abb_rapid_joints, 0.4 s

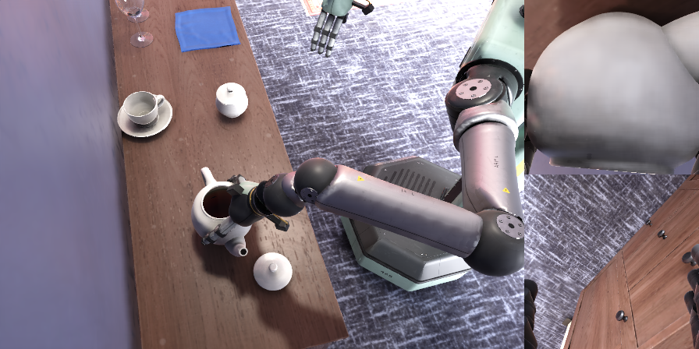R joints 130 3 -110 92 -71 40 89, 484 38 910, 0 0 -100, 0 100 0, 126, tips 0 -75 145, 23 74 147, 0 74 147, -23 74 147. L joints 57 113 -54 104 -56 11 7, 447 648 878, 58 4 -81, -7 100 0, 126, tips 0 79 143, 23 -69 146, 0 -71 147, -23 -65 147. Torso joints 521. Camera 177 952 1697, 26 -44 -86, -86 -51 1
T_ROB_R: MoveAbsJ [130.5,3.5,-109.9,92.5,-70.9,39.6,88.6], vmax, fine, tool0;
T_ROB_R: g_MoveTo 126.1;
T_ROB_R: Set_thumb [0.0,-75.3,145.1];
T_ROB_R: Set_index [23.0,73.6,146.7];
T_ROB_R: Set_middle [0.0,73.6,146.7];
T_ROB_R: Set_ring [-23.0,73.6,146.7];
T_ROB_L: MoveAbsJ [57.3,112.7,-53.6,104.1,-56.1,11.2,6.7], vmax, fine, tool0;
T_ROB_L: g_MoveTo 126.1;
T_ROB_L: Set_thumb [0.0,79.1,142.9];
T_ROB_L: Set_index [23.0,-68.7,146.5];
T_ROB_L: Set_middle [0.0,-70.8,146.9];
T_ROB_L: Set_ring [-23.0,-65.2,147.4];
Set_torso [521.5];

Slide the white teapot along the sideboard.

T_ROB_R: MoveAbsJ [130.4,3.6,-109.9,92.6,-70.9,39.5,88.6], vmax, fine, tool0;
T_ROB_L: MoveAbsJ [57.6,111.5,-49.6,115.2,-59.9,3.8,20.3], vmax, fine, tool0;
T_ROB_L: g_MoveTo 117.3;
T_ROB_L: Set_thumb [0.0,59.7,149.9];
T_ROB_L: Set_index [23.0,-55.0,149.3];
T_ROB_L: Set_middle [0.0,-57.3,150.3];
T_ROB_L: Set_ring [-23.0,-54.4,149.3];
